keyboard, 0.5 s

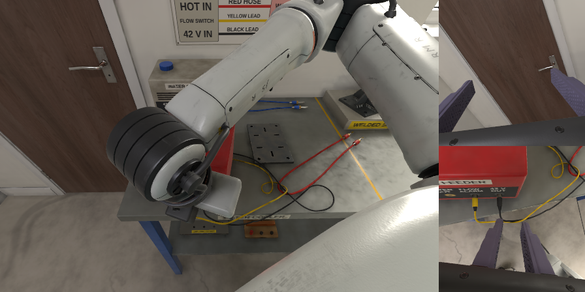R -22 365 194, 11 94 32, 94 0 -33, 30. L -426 -32 88, -36 15 92, 90 31 30, 128. Base. Head -29 46. Camera 1364, 0 72 70, 100 0 0

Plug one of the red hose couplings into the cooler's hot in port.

B 14 0 0.0
